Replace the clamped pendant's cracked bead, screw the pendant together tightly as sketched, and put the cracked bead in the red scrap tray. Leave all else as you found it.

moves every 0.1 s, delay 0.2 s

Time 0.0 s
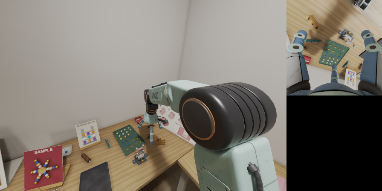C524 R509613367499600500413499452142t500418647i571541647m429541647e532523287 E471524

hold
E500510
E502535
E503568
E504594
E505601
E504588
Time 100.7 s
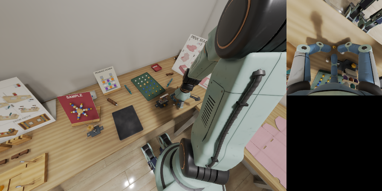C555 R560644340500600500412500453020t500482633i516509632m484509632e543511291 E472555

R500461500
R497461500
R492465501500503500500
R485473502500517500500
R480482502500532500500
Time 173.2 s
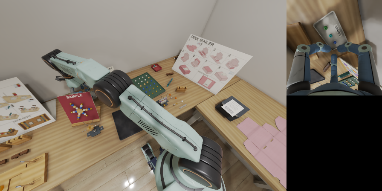C555 R396631350495600505553498585020t500482632i515509632m484509632e474564303 E472555

R497523498
R498518500
R499513500
R499510500
R500505501
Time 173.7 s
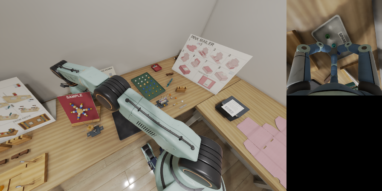C555 R394643349494600503553500585020t500482632i515509632m484509632e472570303 E472555

hold
hold
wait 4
R500503500
R500506500
R500508500
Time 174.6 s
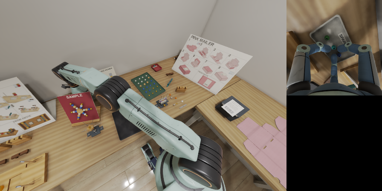C555 R394644349494600504553500585020t500482632i515509632m484509632e472570304 E472555

R499508500
R499507500
R500506500
hold
R500501500
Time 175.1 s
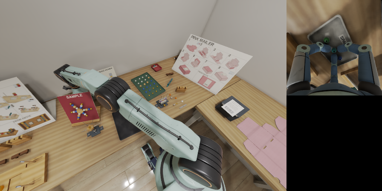C555 R394648349494600503553500585020t500482632i515509632m484509632e472572304 E472555

hold
Rt500505500i496498500m504498500
hold
Rt500505500i496498500m504498500
Rt500504500i496498500m504498500
Rt500502500i498499500m504498500
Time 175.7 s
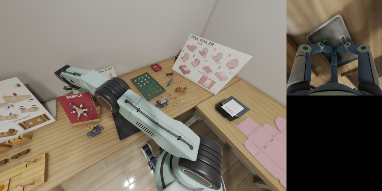C555 R394649349494600504553500585012t500486632i513507632m487507632e472572304 E472555

Rt500503498i494497496m506497496
Rt500508494i488493490m512493490
Rt500512491i483490485m516491485
Rt500511491
Ri485491488m515492488
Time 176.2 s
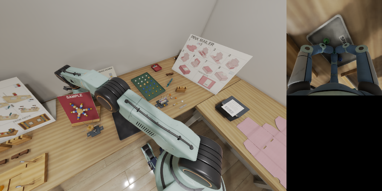C555 R394649349494600504553500585007t500489632i510506631m490506631e472572304 E472555

Rt500510493
hold
hold
R500497500
R500494500
R500492500
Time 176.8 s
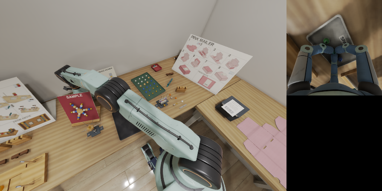C555 R394649349494600503553500585007t500489631i510506631m490506631e472572304 E472555

R500490500
R502485500
R504479500500499500500
R509471500500492500500
R513465501500485500500
